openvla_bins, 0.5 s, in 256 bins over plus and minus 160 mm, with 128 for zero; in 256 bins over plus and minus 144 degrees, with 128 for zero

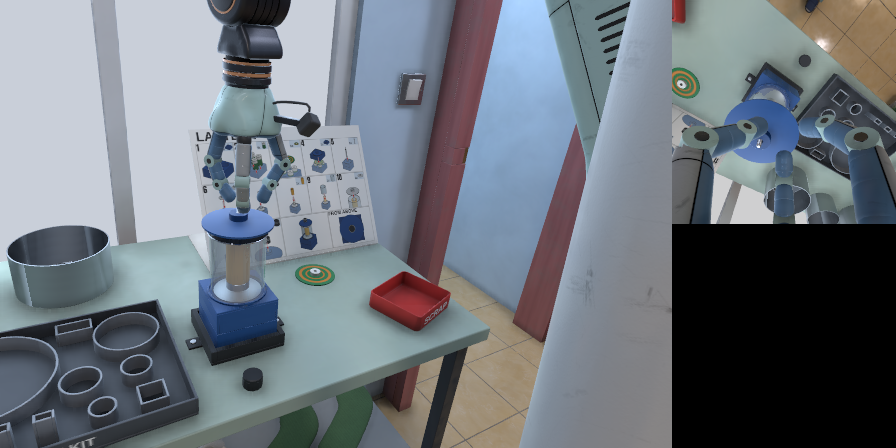R -125 -38 623, -10 91 41, -80 17 -57, 34, tips 0 -26 146, 21 12 145, -21 12 146. Camera 503, 10 -91 -41

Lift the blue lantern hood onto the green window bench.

114 139 165 128 132 130 72 128 128 128 128 128 128 128 128 128
